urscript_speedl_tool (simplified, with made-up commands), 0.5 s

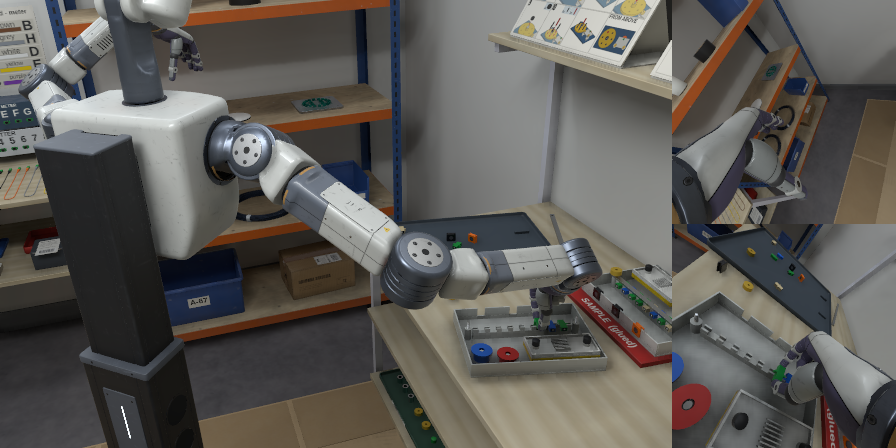R 379 771 1073, 0 100 0, -3 0 100, 12, tips 16 29 124, 16 67 125, 6 45 63, -10 43 56, -22 41 51. L -427 350 1698, 0 100 0, -41 0 -91, 96, tips 15 12 123, 21 -106 124, 4 -106 125, -13 -107 122, -28 -104 102. Base. Camera 814, -3 44 90, 100 6 0

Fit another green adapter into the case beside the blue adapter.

right: speedl(in_tool([-0.002, -0.001, 0.004, 0.00, 0.00, 0.00]), a=5)
right: rq_move(255)
right: set_thumb([0.000, 0.000, 0.000])
right: set_index([0.000, 0.000, 0.000])
right: set_middle([0.000, 0.000, 0.000])
right: set_ring([0.000, 0.000, 0.000])
right: set_little([0.000, 0.000, 0.000])
left: speedl(in_tool([0.000, 0.000, 0.000, 0.00, 0.00, 0.00]), a=5)
left: rq_move(0)
left: set_thumb([0.000, 0.000, 0.000])
left: set_index([0.000, 0.000, 0.000])
left: set_middle([0.000, 0.000, 0.000])
left: set_ring([0.000, 0.000, 0.000])
left: set_little([0.000, 0.000, 0.000])
set_base([0.000, 0.000, 0.000])
